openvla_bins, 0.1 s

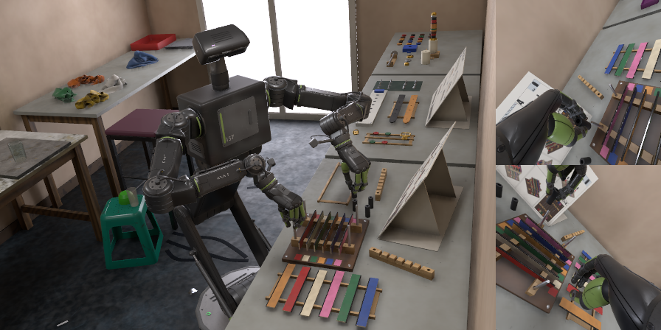R 138 184 1624, 11 93 34, 91 4 -41, 10, tips 15 35 125, 24 59 125, 6 59 125, -10 40 66, -21 39 59. L 347 75 1691, 12 88 46, -58 -31 76, 10, tips 15 -32 125, 24 -57 126, 6 -56 125, -10 -43 56, -22 -42 51. Base. Camera 1051, -13 -88 -45

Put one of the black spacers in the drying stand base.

128 128 127 128 128 128 24 128 128 128 128 128 128 128 128 128 128 128 128 128 128 128 129 135 131 128 128 128 0 128 128 128 128 128 128 128 128 128 128 128 128 128 128 128 128 128 128
